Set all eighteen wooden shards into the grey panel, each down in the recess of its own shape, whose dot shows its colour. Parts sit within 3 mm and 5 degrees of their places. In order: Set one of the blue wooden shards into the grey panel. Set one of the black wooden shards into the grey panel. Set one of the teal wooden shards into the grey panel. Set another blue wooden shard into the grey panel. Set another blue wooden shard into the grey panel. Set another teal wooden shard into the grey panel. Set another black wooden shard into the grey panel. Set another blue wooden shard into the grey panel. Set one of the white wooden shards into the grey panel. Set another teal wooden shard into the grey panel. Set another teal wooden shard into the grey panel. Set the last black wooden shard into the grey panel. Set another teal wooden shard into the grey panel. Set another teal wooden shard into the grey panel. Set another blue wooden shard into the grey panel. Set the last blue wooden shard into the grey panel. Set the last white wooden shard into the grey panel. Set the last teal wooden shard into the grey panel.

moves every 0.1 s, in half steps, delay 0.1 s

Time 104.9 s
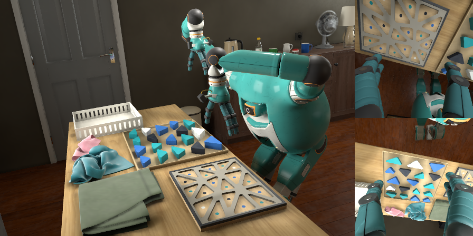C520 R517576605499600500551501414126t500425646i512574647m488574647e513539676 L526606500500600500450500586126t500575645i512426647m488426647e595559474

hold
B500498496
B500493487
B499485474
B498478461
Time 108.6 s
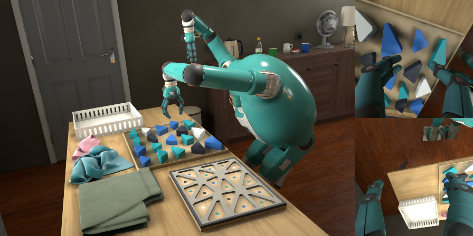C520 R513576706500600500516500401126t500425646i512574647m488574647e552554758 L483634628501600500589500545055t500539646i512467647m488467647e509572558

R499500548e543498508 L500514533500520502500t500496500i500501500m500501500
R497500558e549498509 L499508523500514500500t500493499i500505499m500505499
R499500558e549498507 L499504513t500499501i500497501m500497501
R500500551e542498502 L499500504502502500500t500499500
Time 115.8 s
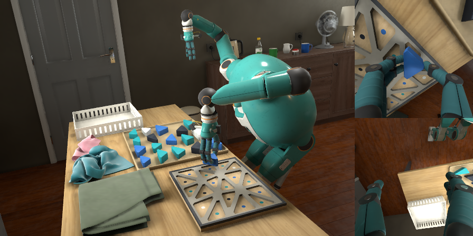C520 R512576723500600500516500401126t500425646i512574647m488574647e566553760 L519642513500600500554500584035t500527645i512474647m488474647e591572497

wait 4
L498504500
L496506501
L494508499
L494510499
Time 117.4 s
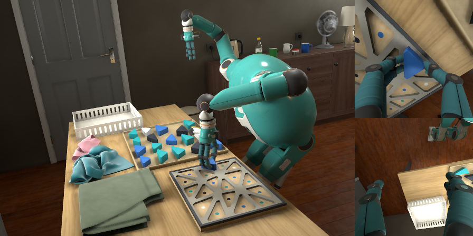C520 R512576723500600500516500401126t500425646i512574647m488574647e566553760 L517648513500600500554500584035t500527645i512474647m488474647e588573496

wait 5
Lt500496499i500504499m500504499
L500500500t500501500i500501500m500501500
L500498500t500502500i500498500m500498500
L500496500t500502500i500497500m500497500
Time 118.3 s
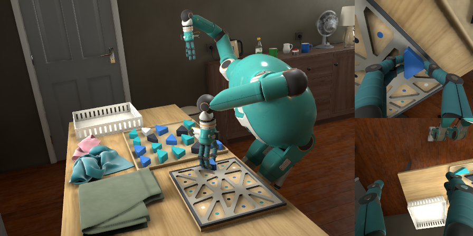C520 R512576723500600500516500401126t500425646i512574647m488574647e566553760 L517648513500600500554500584037t500528645i512474647m488474647e588573496

L500488500t500503500i500495500m500495500
L500478502t500507500i500492500m500492500
L497466507500504500500
L495460515500508500500
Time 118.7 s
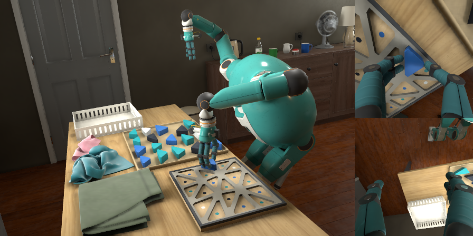C520 R512576723500600500516500401126t500425646i512574647m488574647e566553760 L517646513500600500554500584045t500532645i512470647m488470647e589572496

L491474539500518500500
L485490565500532500500
L478498588500544500500
L475500603500550500500
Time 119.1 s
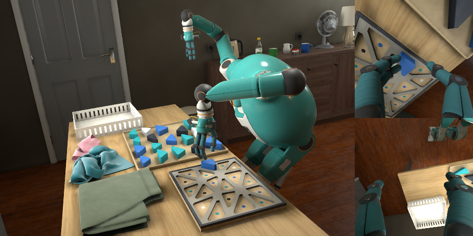C520 R512575723500600500516500401126t500425646i512574647m488574647e566553760 L514640524500600500569500572054t500536645i512465647m488465647e582573496

L475502609500554500500e418500511
L474502607500554500500
L477502592500546500500
L485506576502538500500
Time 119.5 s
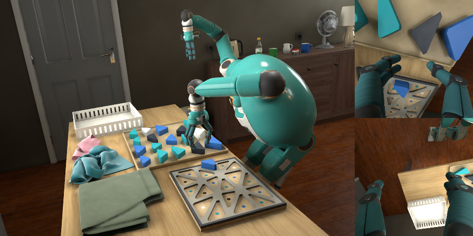C520 R512576723500600500516500401126t500425646i512574647m488574647e566554760 L509640547500600499592500540054t500536645i512465647m488465647e563573499

L491506547502524500500
L495508522502510500500
L497506507
L499502502
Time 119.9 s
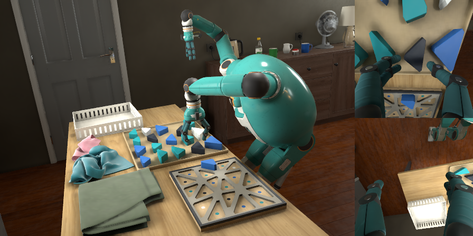C520 R512576723500600500516500401126t500425646i512574647m488574647e566554760 L507641556500600500597500525054t500536645i512465647m488465647e558573501

hold
L500500500500502500500
hold
hold
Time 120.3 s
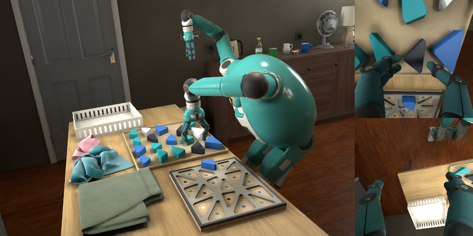C520 R512576723500600500516500401126t500425646i512574647m488574647e566554760 L507642556500600500597500524054t500536645i512465647m488465647e557574501

hold
L500502500
L501506498
L503512497
L503516497
L502522500
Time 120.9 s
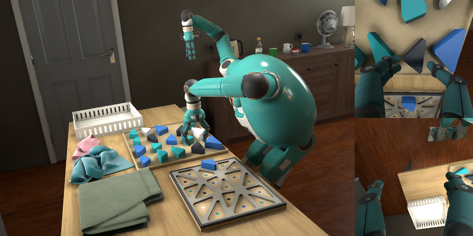C520 R512576723500600500516500401126t500425646i512574647m488574647e566554760 L507644555500600500597500524054t500536645i512465647m488465647e558574501

L500530500
L500528500
L500520500
L500512500
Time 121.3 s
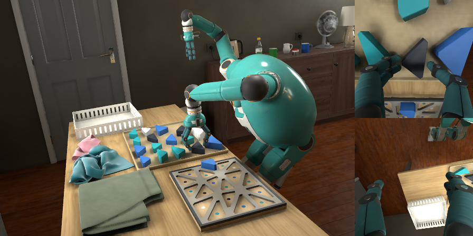C520 R512576723500600500516500401126t500425646i512574647m488574647e566554760 L507649555500600500597500524054t500536645i512465647m488465647e557576501

L500506500
hold
hold
hold
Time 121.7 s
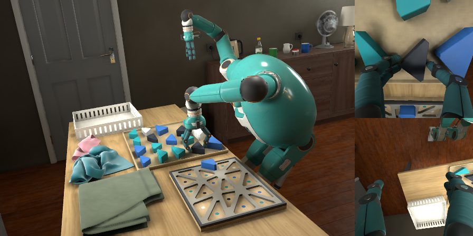C520 R512576723500600500516500401126t500425646i512574647m488574647e566554760 L507650555500600500597500524054t500536645i512465647m488465647e556576501

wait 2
Lt500495500i500505500m500505500
hold
Lt500495500i500505500m500505500
Lt500495500i500506500m500506500
Lt500495500i500506500m500506500
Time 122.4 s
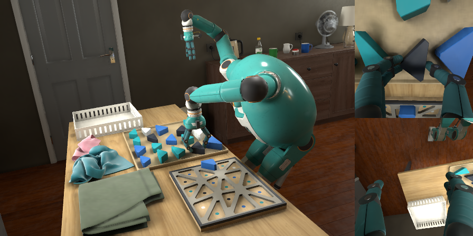C520 R512576723500600500516500401126t500425646i512574647m488574647e566554760 L507650555500600500597500524045t500532645i512470647m488470647e557576501

Lt500501500i500501500m500506500
Lt500497499i500503499m500502499
Lt500493498i500505498m500504498
Lt500489497i500507498m500505498
Lt500490498
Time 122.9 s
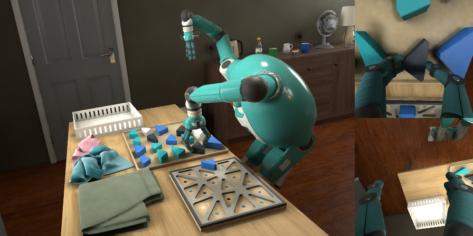C520 R512576723500600500516500401126t500425646i512574647m488574647e566554760 L507650555500600500597500524042t500531645i512471647m488473646e557576501

L500496500m500506499
L500486500
L500474500
L500462500
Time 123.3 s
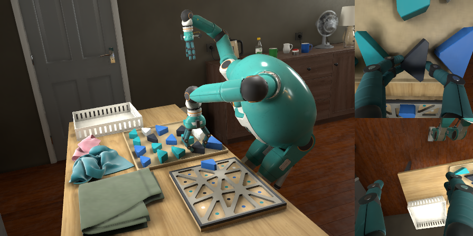C520 R512576723500600500516500401126t500425646i512574647m488574647e566554760 L507649555500600500597500524041t500530645i512471647m488473646e557576501

L500458500
L500464502
L500478500e503484503
Le499490504
